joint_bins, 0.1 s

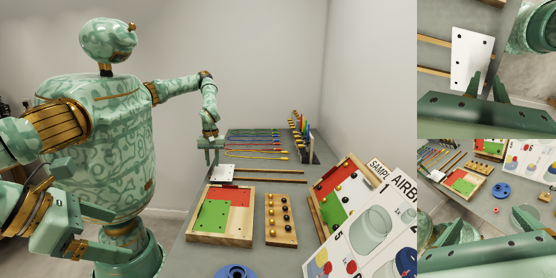R joints -64 49 79 137 135 -74 159, 292 -384 198, 53 52 -67, 70 -72 -1, 110. L joints 112 53 -126 134 -124 79 -31, 343 225 55, 0 0 -100, -100 -2 0, 27. Torso joints 322. Base. Camera 542 -675 474, -21 92 -32, 98 20 -7

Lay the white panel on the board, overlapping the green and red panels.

128 128 128 128 128 128 128 255 124 127 127 126 125 126 130 63 128 128 128 128
